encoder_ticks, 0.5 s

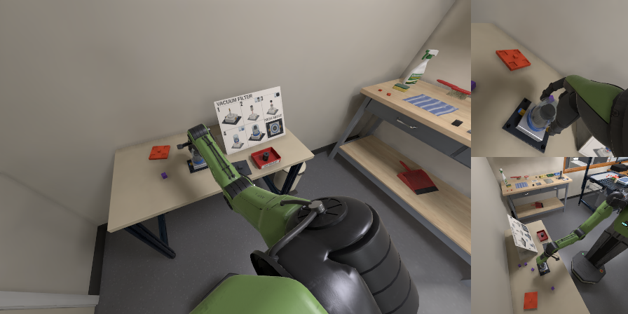R joints 38 8 68 -70 10, 686 -243 943, 0 0 -100, 97 -23 0, 24, tips -5 19 125, 38 71 126, 6 45 70, -10 41 63. Torso joints 791. Head -38 48. Camera 111 -49 1544, 53 -41 -74, -62 -79 0
2483,2137,2818,1256,2167,24,-5,19,125,38,71,126,6,45,70,-10,41,63,791,1615,2594

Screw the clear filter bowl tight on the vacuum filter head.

2484,2137,2817,1256,2166,14,13,28,124,23,63,123,6,45,69,-10,41,63,791,1617,2594
